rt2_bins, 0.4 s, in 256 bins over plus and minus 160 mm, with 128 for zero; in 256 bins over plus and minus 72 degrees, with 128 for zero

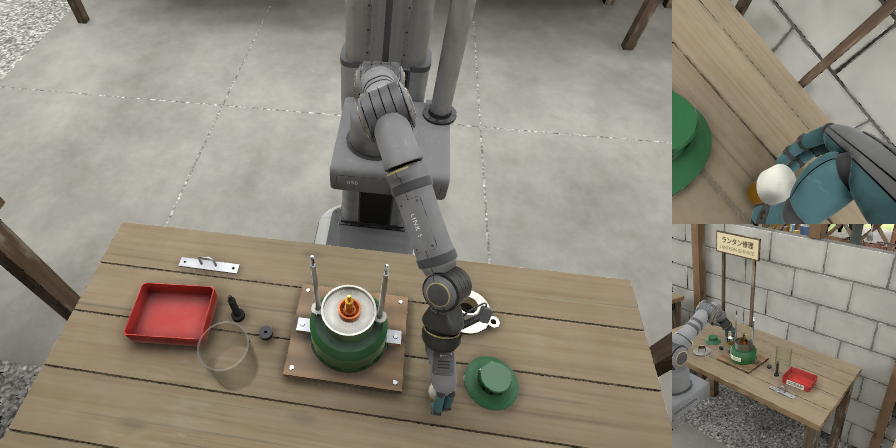R 641 176 37, 0 0 -100, 100 6 0, 44, tips 13 11 105, 17 67 105, 3 68 105. Base. Camera 907 44 868, -59 -11 -80, -15 99 -2

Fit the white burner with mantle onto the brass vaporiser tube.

0 128 129 118 128 128 128 116 128 128 128 128 128 128 128 128 128 128 128 128
